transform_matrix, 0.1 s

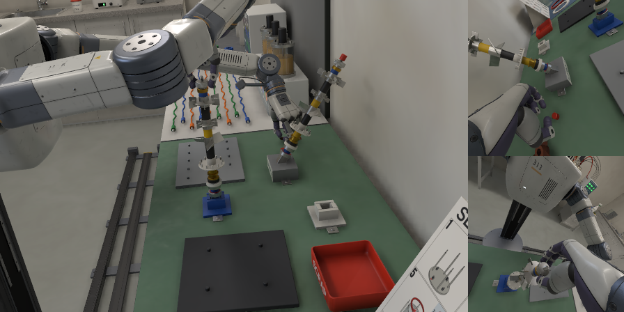R 476 20 323, 0 1 -100, -91 42 0, 25, tips 15 27 125, 24 68 126, 6 66 125, -10 40 66, -21 39 60. L 689 283 42, 0 0 -100, -34 94 0, 9, tips 17 -30 107, 18 -64 108, 7 -43 74, -10 -40 66, -21 -39 59. Camera 491 -976 612, 3 90 -43, 99 -8 -9
right matrix: -0.420 -0.907 -0.001 0.476 -0.907 0.420 0.006 0.020 -0.005 0.004 -1.000 0.323; gripper: 0.025; thumb: 0.015 0.027 0.125; index: 0.024 0.068 0.126; middle: 0.006 0.066 0.125; ring: -0.010 0.040 0.066; little: -0.021 0.039 0.060
left matrix: -0.940 -0.341 0.000 0.689 -0.341 0.940 0.002 0.283 -0.001 0.002 -1.000 0.042; gripper: 0.009; thumb: 0.017 -0.030 0.107; index: 0.018 -0.064 0.108; middle: 0.007 -0.043 0.074; ring: -0.010 -0.040 0.066; little: -0.021 -0.039 0.059

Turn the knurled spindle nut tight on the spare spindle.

right matrix: -0.412 -0.911 0.003 0.476 -0.911 0.412 0.003 0.019 -0.004 -0.002 -1.000 0.323; gripper: 0.009; thumb: 0.016 0.037 0.122; index: 0.023 0.064 0.124; middle: 0.006 0.063 0.124; ring: -0.010 0.040 0.065; little: -0.021 0.039 0.059
left matrix: -0.940 -0.341 0.000 0.689 -0.341 0.940 0.002 0.282 -0.001 0.002 -1.000 0.042; index: 0.018 -0.064 0.107; ring: -0.010 -0.040 0.065; little: -0.021 -0.039 0.060
